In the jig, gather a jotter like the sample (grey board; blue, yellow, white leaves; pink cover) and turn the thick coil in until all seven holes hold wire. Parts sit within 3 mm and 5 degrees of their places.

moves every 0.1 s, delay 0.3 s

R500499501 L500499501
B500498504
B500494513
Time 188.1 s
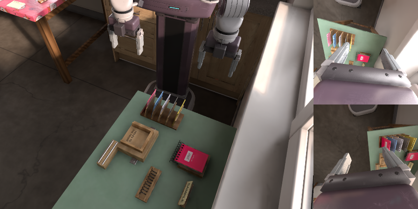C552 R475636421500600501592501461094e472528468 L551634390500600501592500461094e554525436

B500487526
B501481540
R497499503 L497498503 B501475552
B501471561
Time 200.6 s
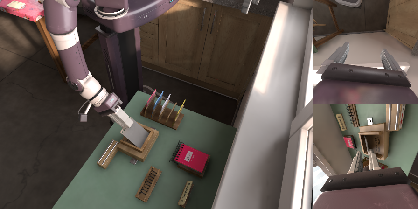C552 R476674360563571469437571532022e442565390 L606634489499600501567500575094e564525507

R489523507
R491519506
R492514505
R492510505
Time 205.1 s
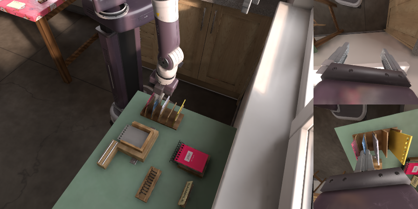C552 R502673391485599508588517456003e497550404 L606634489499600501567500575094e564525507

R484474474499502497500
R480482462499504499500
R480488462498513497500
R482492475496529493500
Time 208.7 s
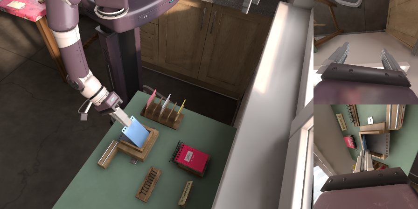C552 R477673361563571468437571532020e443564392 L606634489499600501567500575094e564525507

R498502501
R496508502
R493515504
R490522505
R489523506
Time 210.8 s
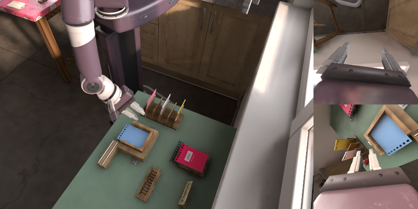C552 R492670373552584513437548439023e460556390 L606634489499600501567500575094e564525507

R533494509483446504500
R532495507484446505500
R531497507487447507500
R531499507489447510500
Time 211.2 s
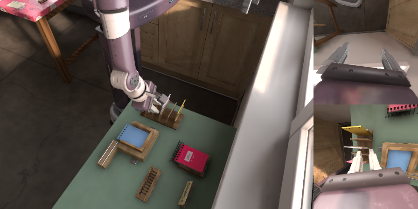C552 R507666376528593525503525403023e479552393 L606634489499600501567500575094e564525507

R530500505490448512500
R525503503491456511500
R516509503493469508500
R507515503496481504500
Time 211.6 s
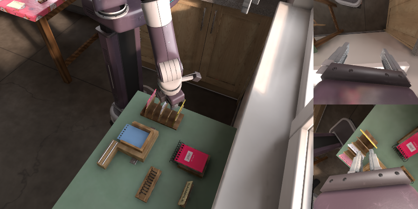C552 R519666378500598520564515425023e498553400 L606634489499600501567500575094e564525507

R499521503
R496518502
R497509501500500500500
hold
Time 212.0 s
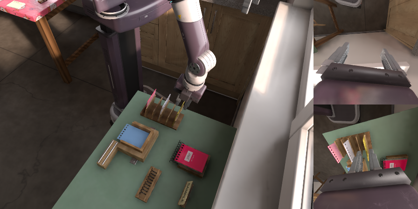C552 R525672380484598509588519456023e506559403 L606634489499600500567500575094e564525507

hold
hold
R499499500
R499499500500501500478
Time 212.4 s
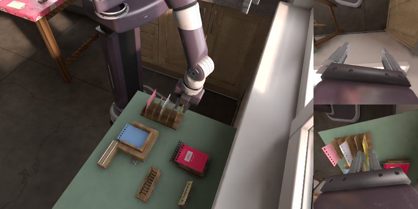C552 R524675380483598509588519456023e507560403 L606634489499600501567500575094e564525507

hold
hold
hold
R498490500499500498500
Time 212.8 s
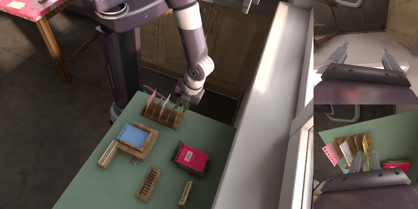C552 R524674380483598509587519455002e506560403 L606634489499600501567500575094e564525507

R496473499497500495500
R493464495496500494500
R489465486497499495500
R484473474499501497500
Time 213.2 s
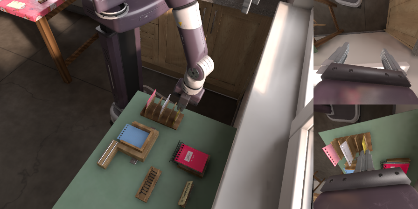C552 R524670379487599507588515455003e504555404 L606634489499600501567500575094e564525507

R479481463499504498500
R476488466498514497500
R474492479497530493500
R474493491496543489500
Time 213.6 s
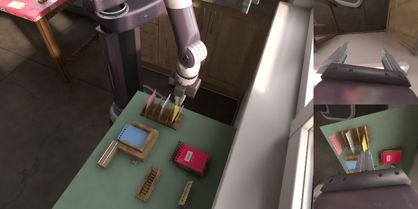C552 R519658372493600505588509453003e495547403 L606634489499600500567500575094e564525507

R474493497495550487500
R475495500498552486500
R475497500501552485500e471495507 Le501500499
R475499499504550484500
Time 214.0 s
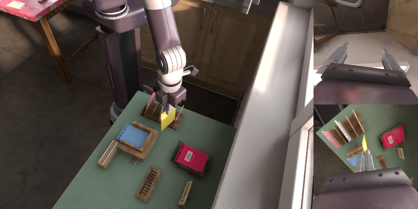C552 R508655363506600500557497418003e484542401 L606634489499600501567500575094e564525507

R475500499506551483500
R475502499508550482500
R476505500511548480500
R477506500513547479500
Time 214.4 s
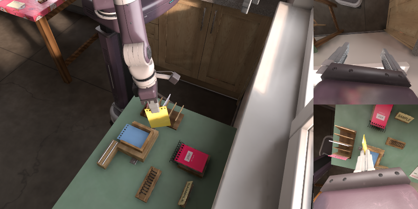C552 R497655363528595489471497404003e471540405 L606634489499600501567500575094e564525507

R477507499515547478500
R477509498517546477500
R478510498520544475500
R477512499522543473500
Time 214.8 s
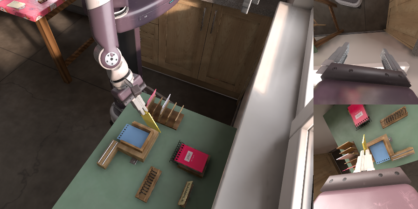C552 R487657362545587480420530449003e459545405 L606634489499600500567500575094e564525507

R477513498523541473500
R482509499517531480500
R491504500509516490500
R498500501502504498500
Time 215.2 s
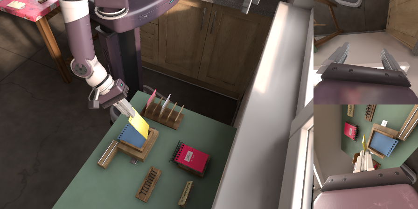C552 R478662361560576473423564509003e446554400 L606634489499600500567500575094e564525507

hold
hold
hold
R500499501
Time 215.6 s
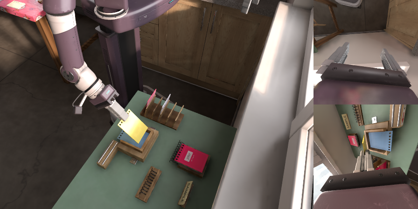C552 R475664361564570469437571532003e443557399 L606634489499600501567500575094e564525507

R500499502
hold
hold
hold
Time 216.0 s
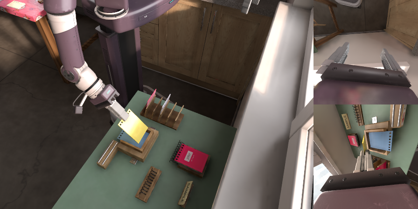C552 R475664361563571469437571532003e443557399 L606634489499600501567500575094e564525507

R502508499
R503517498
R503520498
R502516498
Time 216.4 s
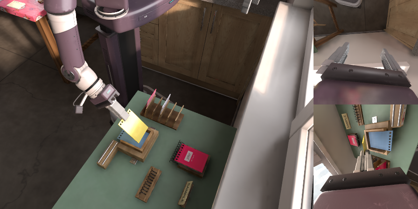C552 R476666361564571469437571532003e443558398 L606634489499600500567500575094e564525507

R501508500
hold
R500499502
hold
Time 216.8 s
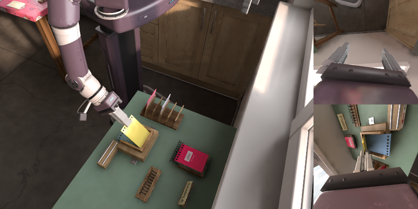C552 R477672360564571469437571532003e443564395 L606634489499600501567500575094e564525507

R500499501500500500520
hold
hold
hold
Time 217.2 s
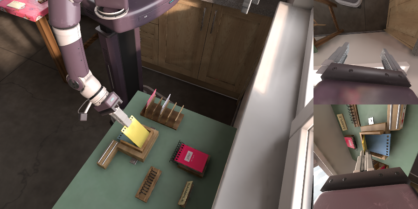C552 R477672360563571468437571532014e444564396 L606634489499600501567500575094e564525507

R499500501
R497504503
R494510505
R491518506
R489523506
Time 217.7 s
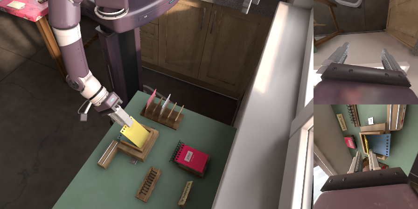C552 R476673360563571469437571532023e443565395 L606634489499600501567500575094e564525507

R490521506
R491518506
R492512505
R492508505
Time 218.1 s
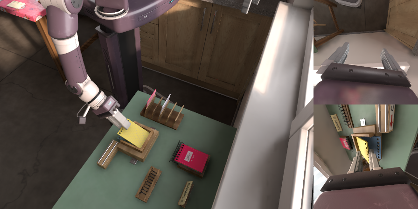C552 R472683363564570469437571532023e439573394 L606634489499600501567500575094e564525507

R492504505
R494499505500499501500
R499484505499495502500
R505471507497488504500
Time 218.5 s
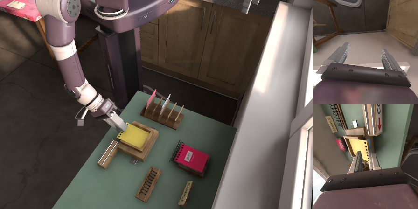C552 R469686364564571469437571532023e436578395 L606634489499600501567500575094e564525507

R518469512495472509500
R528474517492457513500e532467499
R532479519489450513500
R532481519487447511500
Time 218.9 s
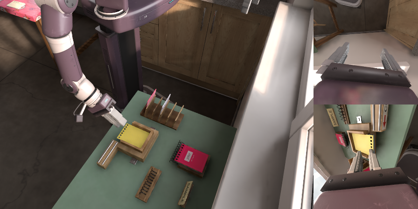C552 R474676368563576483424565507023e439567395 L606634489499600501567500575094e564525506

R530483518486445508500
R529484517485444506500
R527488516485445505500
R526490515484445504500
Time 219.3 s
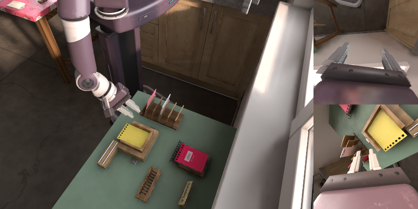C552 R485670375554584510432550446023e455557395 L606634489499600501567500575094e564525506

R526493513484445504500
R525495512484446504500
R523496511486448506500
R522497511488448509500
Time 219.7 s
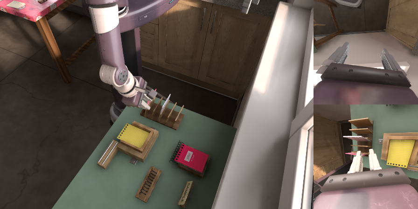C552 R496666381531592525494528404023e471551398 L606634489499600501567500575094e564525507

R522499510489447511500
R521501508490450512500
R516507507492461510500
R509512505495474506500
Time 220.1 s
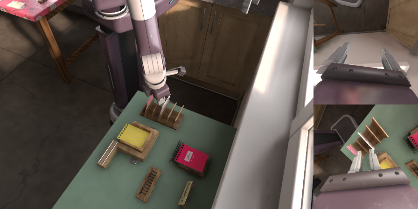C552 R507665385496598518570515430023e487549404 L606634489499600501567500575094e564525507

R500519504498487503500
R496521502
R496514501
hold
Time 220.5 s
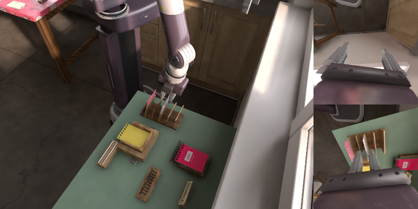C552 R510672387483598508588519456023e498553408 L606634489499600500567500575094e564525507

hold
hold
R499499501500500500478
hold
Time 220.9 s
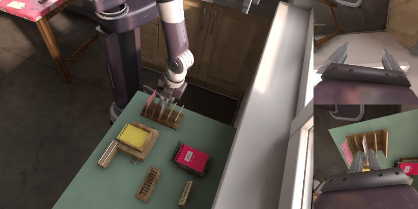C552 R510674387484598509588518456023e498556407 L606634489499600500567500575094e564525507

hold
hold
R498490500499500498500
R496473500497500495500
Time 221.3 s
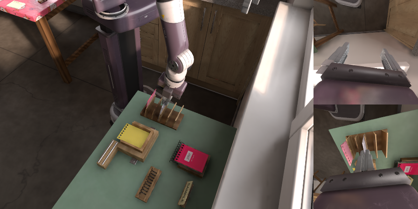C552 R510674387484598509588519456003e498556407 L606634489499600500567500575094e564525507

R493464495497500494500
R489465486497500496500
R484473473498502497500
R480482463499504498500
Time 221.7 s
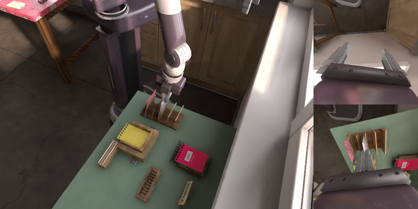C552 R509665386490599505589512455003e493547410 L606634489499600501567500575094e564525507

R479488464499514497500
R480492475497530493500
R481493488496543489500e474494503 Le500499500
R481493494495550487500
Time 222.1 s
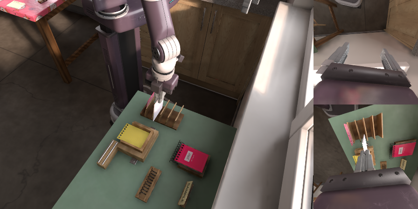C552 R501656373495600504584507447003e484543406 L606634489499600500567500575094e564525507

R482494496497552487500
R483497496501552485500
R484499495504551483500
R484500494506550482500
